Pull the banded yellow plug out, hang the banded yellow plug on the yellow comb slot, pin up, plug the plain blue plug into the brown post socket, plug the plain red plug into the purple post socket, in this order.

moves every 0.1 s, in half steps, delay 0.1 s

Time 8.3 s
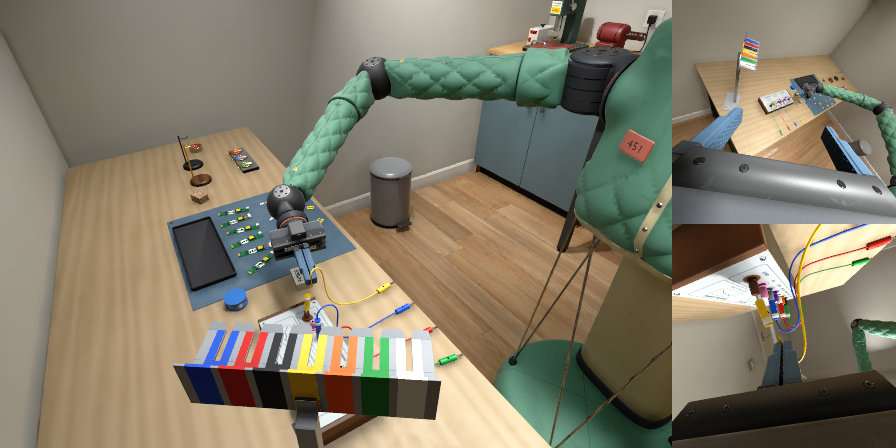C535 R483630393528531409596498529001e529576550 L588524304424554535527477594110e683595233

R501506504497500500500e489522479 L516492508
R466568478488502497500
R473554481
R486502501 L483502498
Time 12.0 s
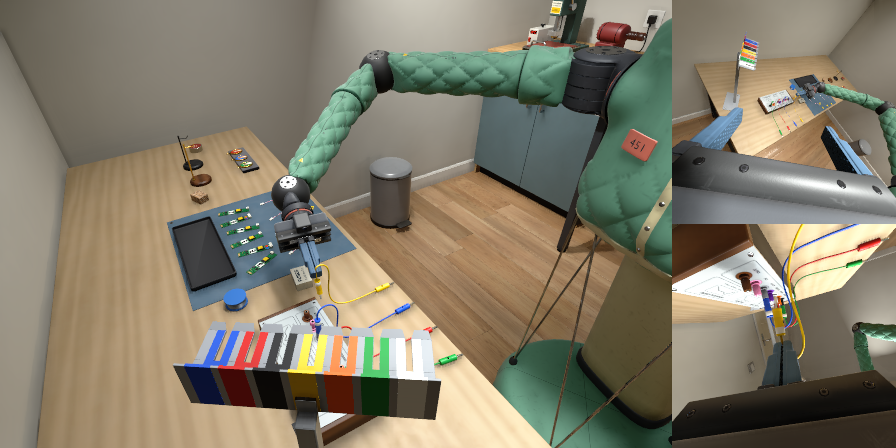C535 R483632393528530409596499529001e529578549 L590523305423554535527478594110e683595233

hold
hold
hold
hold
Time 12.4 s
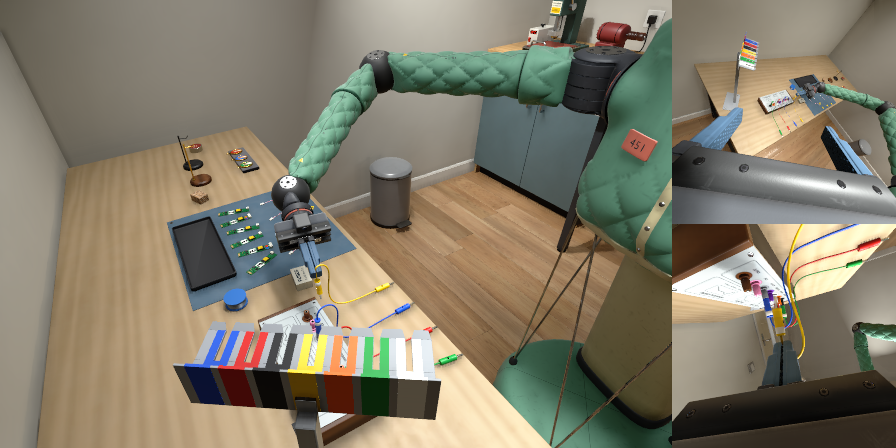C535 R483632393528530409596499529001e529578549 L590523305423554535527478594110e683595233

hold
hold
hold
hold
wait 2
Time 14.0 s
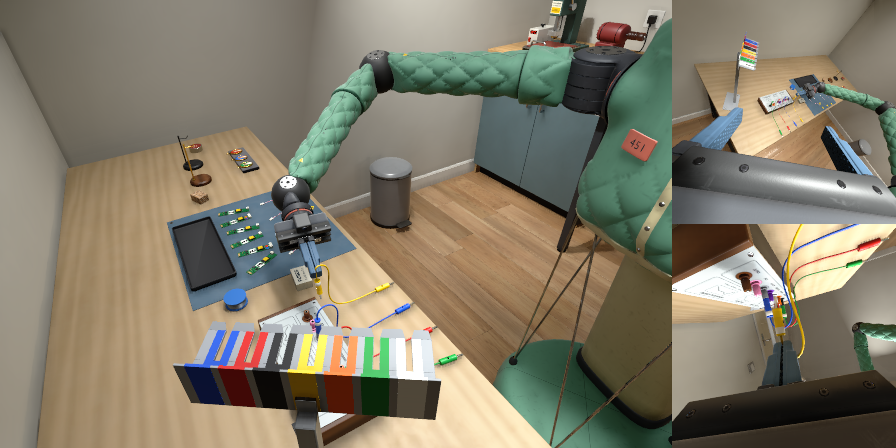C535 R483632393528530409596499529001e529578549 L590523305423554535527478594110e683595233

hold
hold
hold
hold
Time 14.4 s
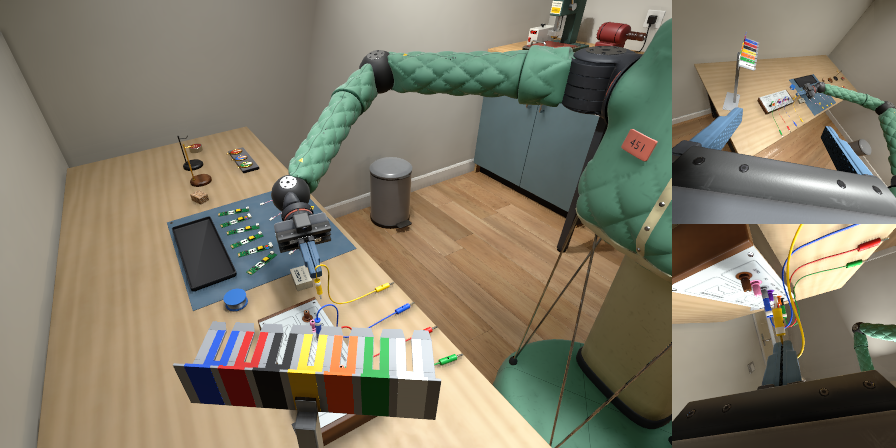C535 R483632393528530409596499529001e529578549 L590523305423554535527478594110e683595233

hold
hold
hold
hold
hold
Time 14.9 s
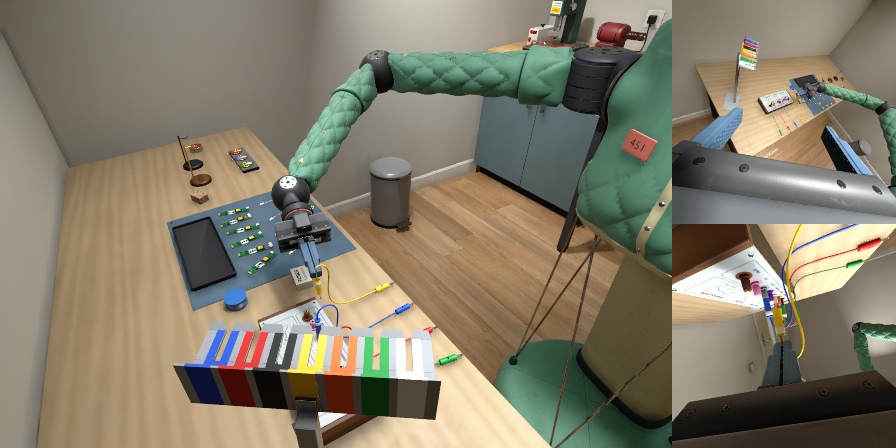C535 R483632393528530409596499529001e529578549 L590523305423554535527478594110e683595233

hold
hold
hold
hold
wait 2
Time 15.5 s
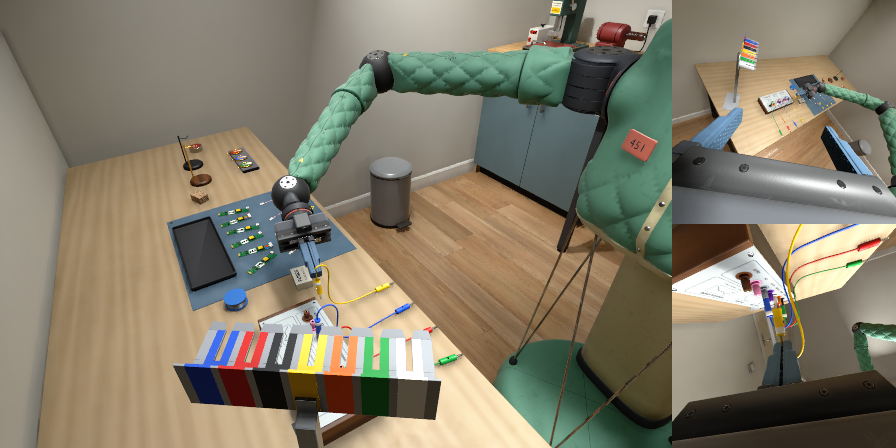C535 R483632393528530409596499529001e529578549 L590523305423554535527478594110e683595233

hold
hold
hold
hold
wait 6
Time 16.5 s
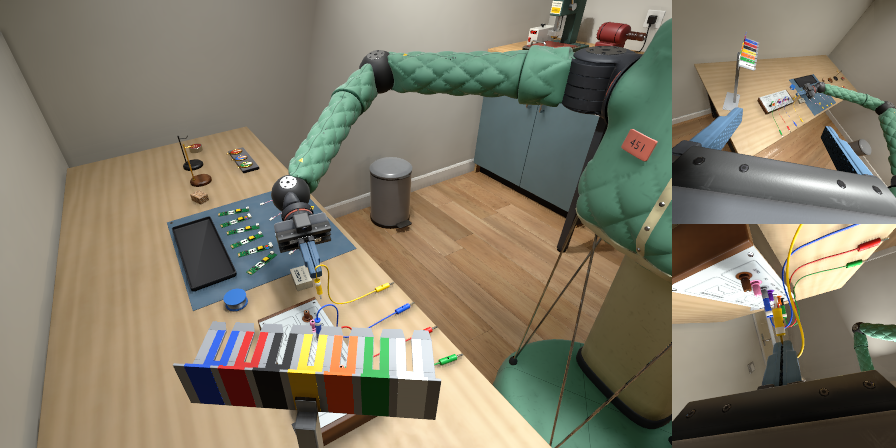C535 R483632393528530409596499529001e529578549 L590523305423554535527478594110e683595233

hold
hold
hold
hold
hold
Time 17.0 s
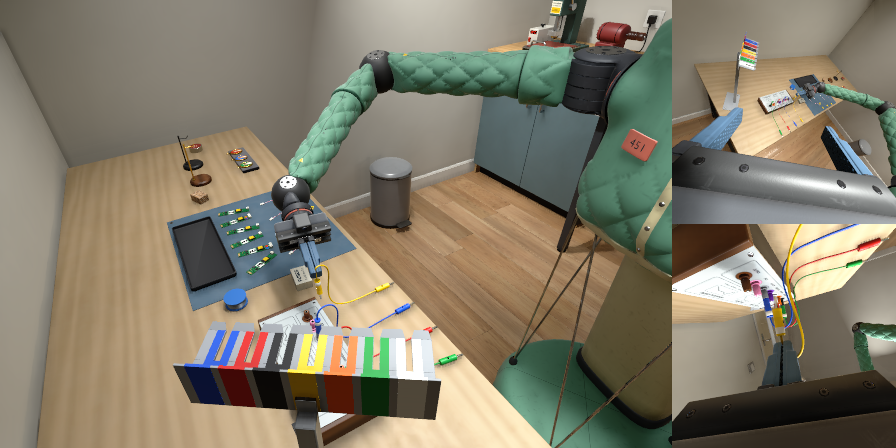C535 R483632393528530409596499529001e529578549 L590523305423554535527478594110e683595233

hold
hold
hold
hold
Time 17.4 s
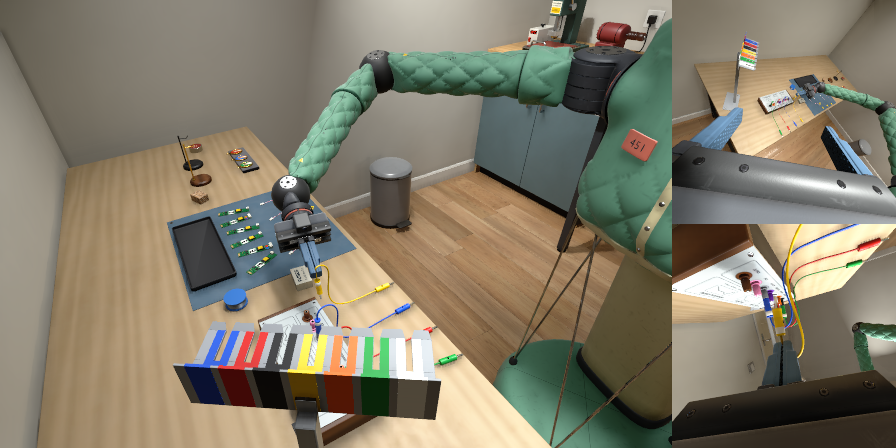C535 R483632393528530409596499529001e529578549 L590523305423554535527478594110e683595233

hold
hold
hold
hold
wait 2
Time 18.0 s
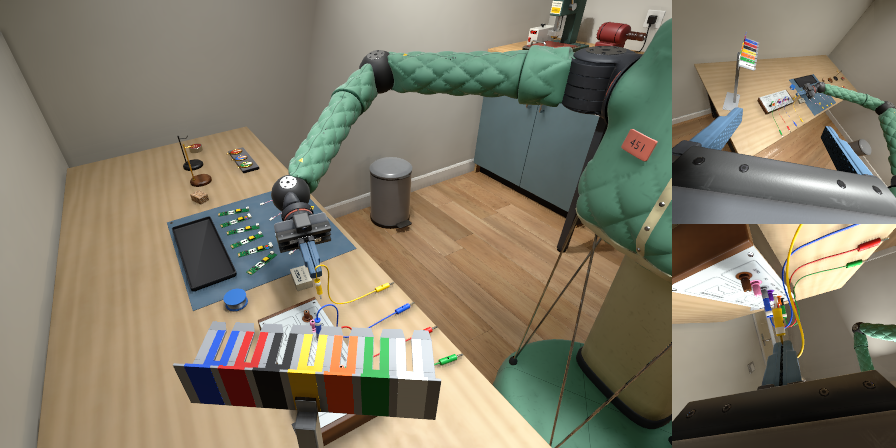C535 R483632393528530409596499529001e529578549 L590523305423554535527478594110e683595233

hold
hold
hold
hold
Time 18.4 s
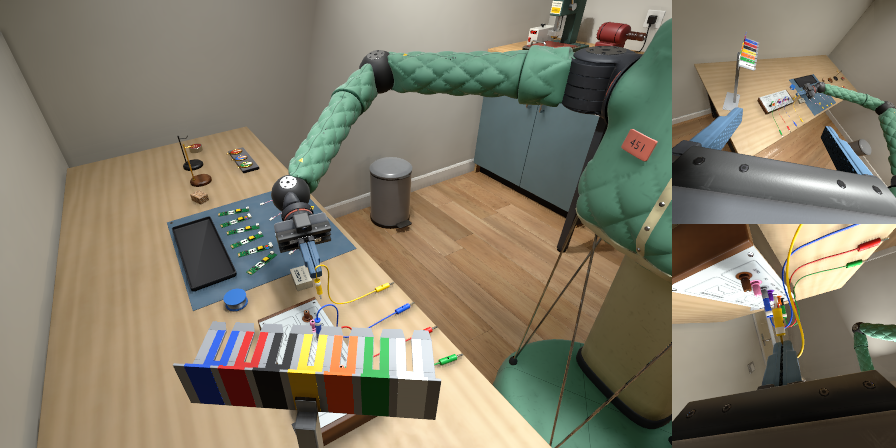C535 R483632393528530409596499529001e529578549 L590523305423554535527478594110e683595233

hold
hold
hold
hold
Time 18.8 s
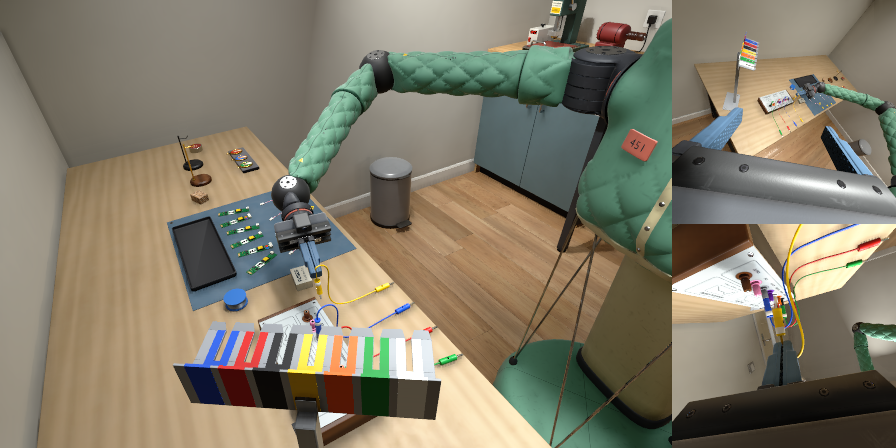C535 R483632393528530409596499529001e529578549 L590523305423554535527478594110e683595233

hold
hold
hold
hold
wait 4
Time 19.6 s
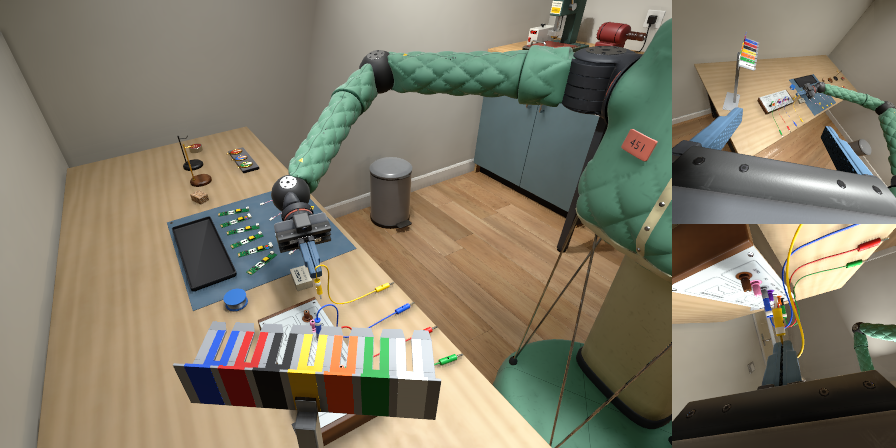C535 R483632393528530409596499529001e529578549 L590523305423554535527478594110e683595233

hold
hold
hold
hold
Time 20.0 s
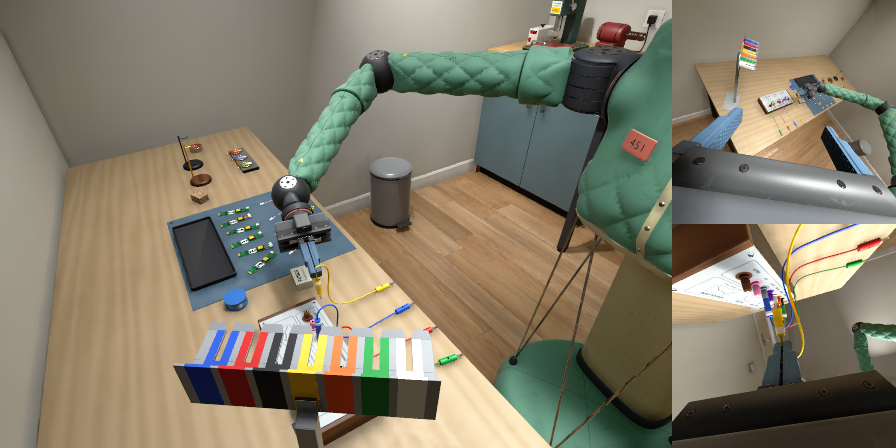C535 R483632393528530409596499529001e529578549 L590523305423554535527478594110e683595233

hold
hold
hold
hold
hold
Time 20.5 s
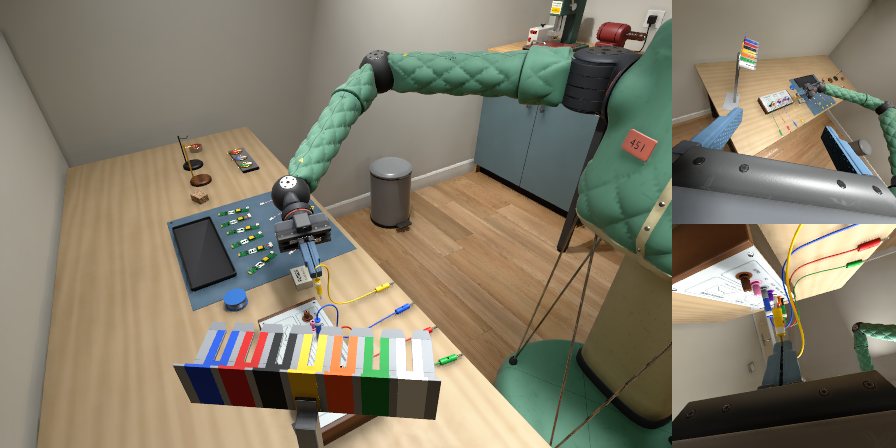C535 R483632393528530409596499529001e529578549 L590523305423554535527478594110e683595233

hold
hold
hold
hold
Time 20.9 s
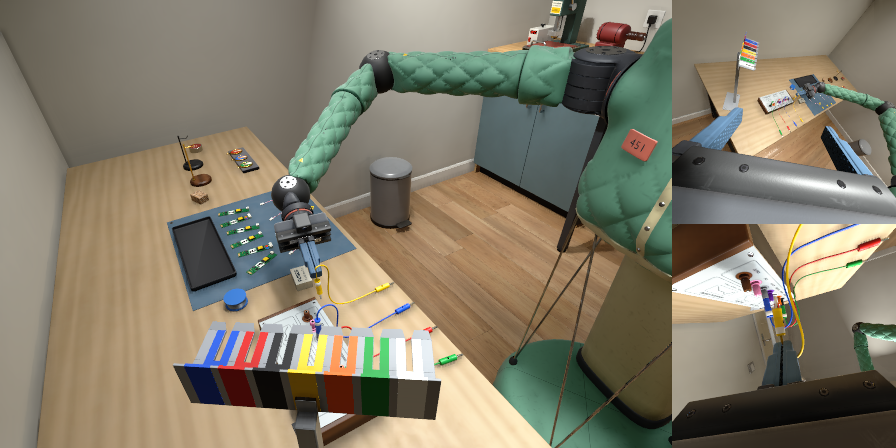C535 R483632393528530409596499529001e529578549 L590523305423554535527478594110e683595233

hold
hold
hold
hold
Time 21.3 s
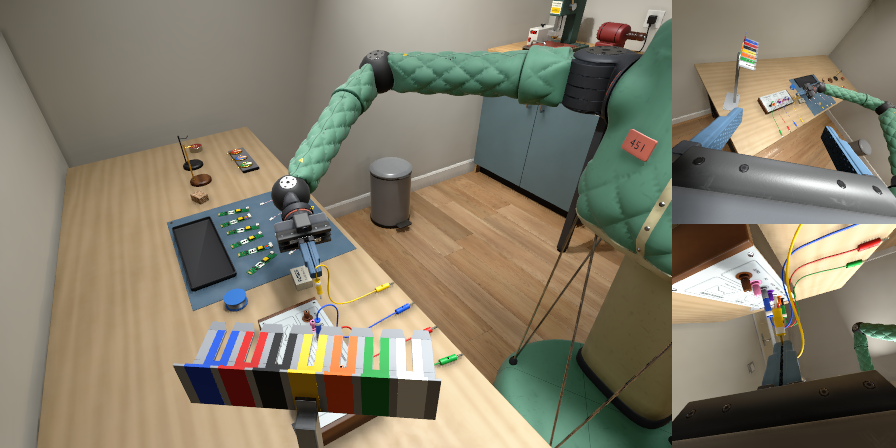C535 R483632393528530409596499529001e529578549 L590523305423554535527478594110e683595233

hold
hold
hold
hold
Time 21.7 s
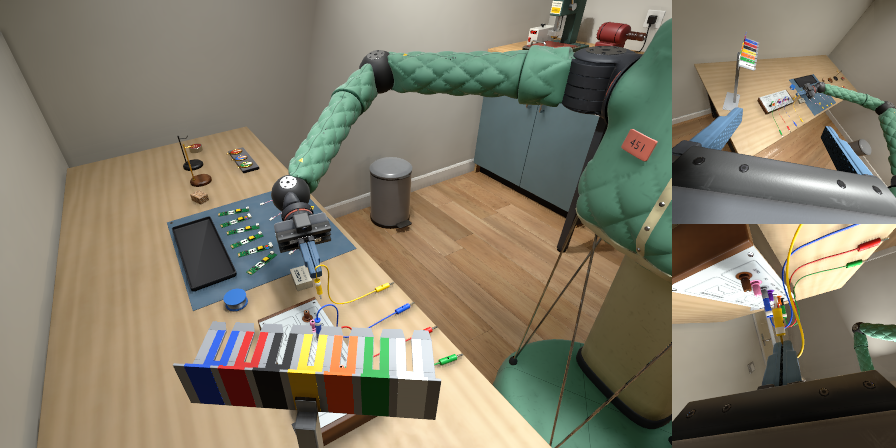C535 R483632393528530409596499529001e529578549 L590523305423554535527478594110e683595233

hold
hold
hold
hold
hold
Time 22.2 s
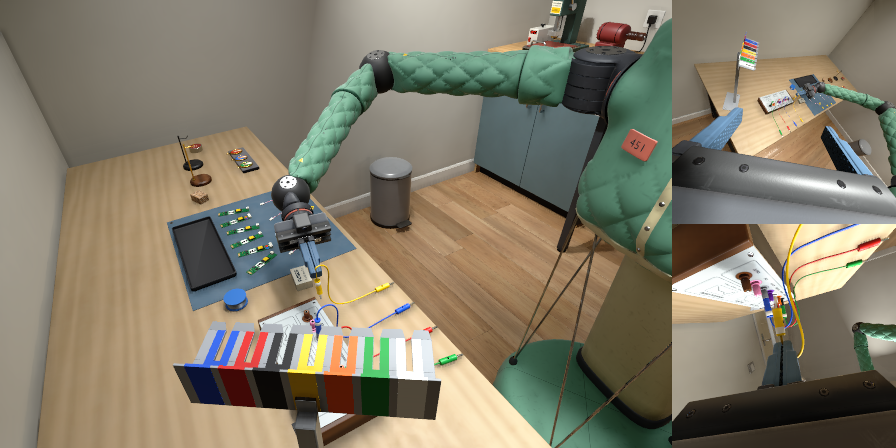C535 R483632393528530409596499529001e529578549 L590523305423554535527478594110e683595233

hold
hold
hold
hold
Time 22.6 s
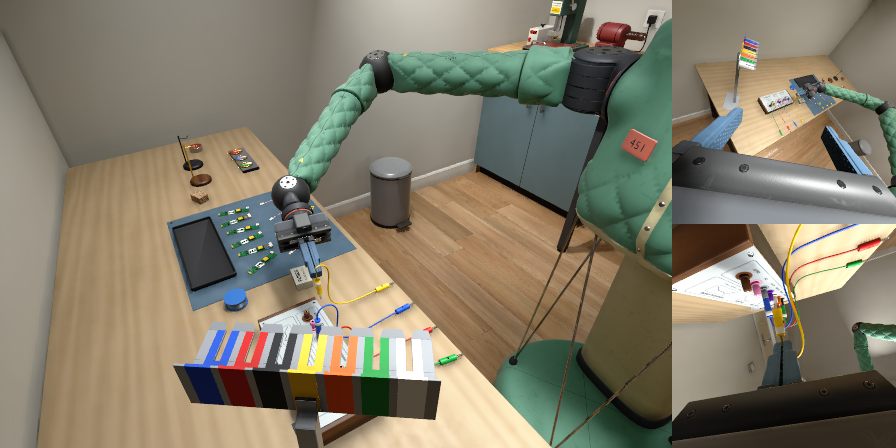C535 R483632393528530409596499529001e529578549 L590523305423554535527478594110e683595233

hold
hold
hold
hold
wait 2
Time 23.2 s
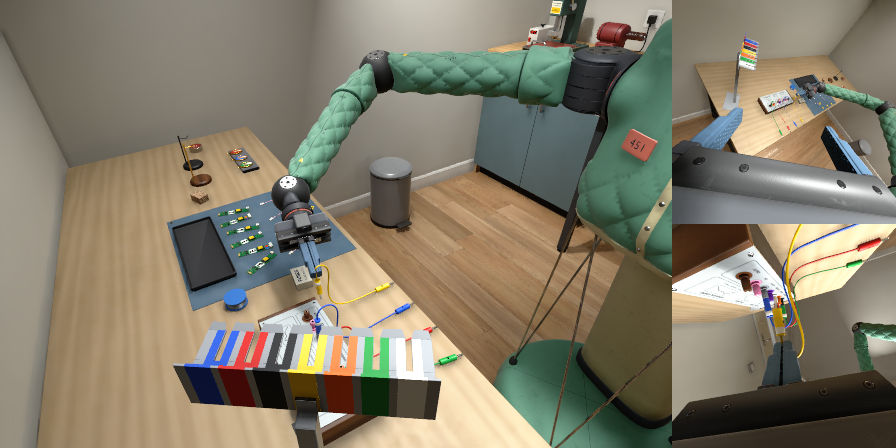C535 R483632393528530409596499529001e529578549 L590523305423554535527478594110e683595233

hold
hold
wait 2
R498498504502498503500
R496498508508496507500
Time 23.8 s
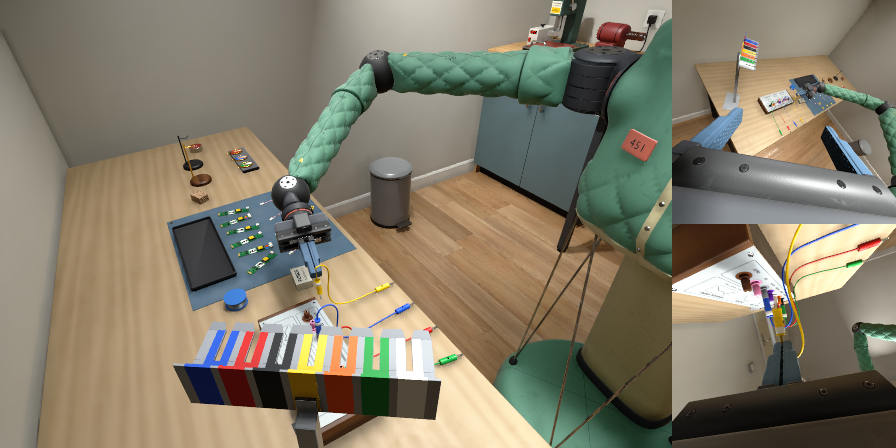C535 R483632393528530409596499529001e528577549 L590523305423554535527478594110e683595233

R491498512512492509500
R487500515515488513500
R483502518520486520500
R481500522524486522500
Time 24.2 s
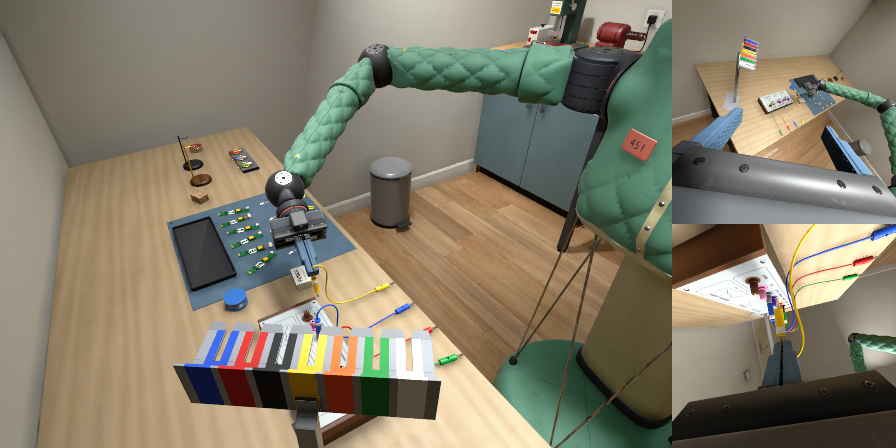C535 R480632396531542414593504536001e527570546 L590523305423554535527478594110e683595233

R478500524526486521500e485444464
R478502524526484521500e484446459
R477502523526484521500e486450458
R477504523527484522500e486452455
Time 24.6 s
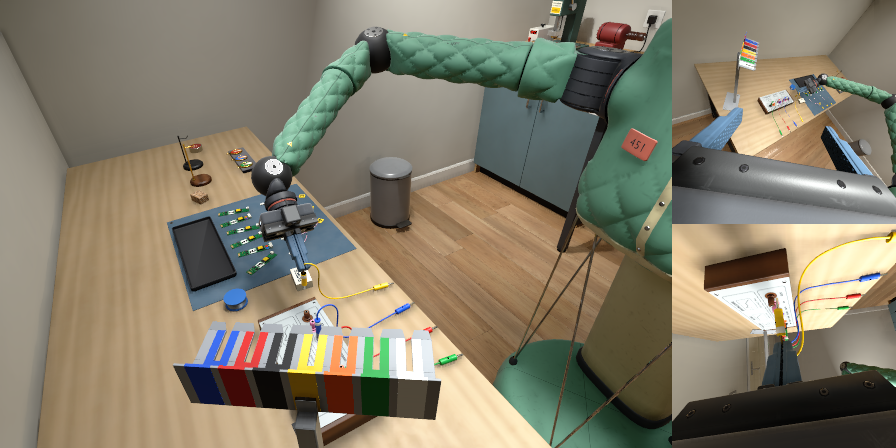C535 R476633400532561428587511547001e525557540 L590523305423554535527478594110e683595233

R476504521525484523500e486454453
R476506521525484523500
R477512520526484521500
R477516515526484521500
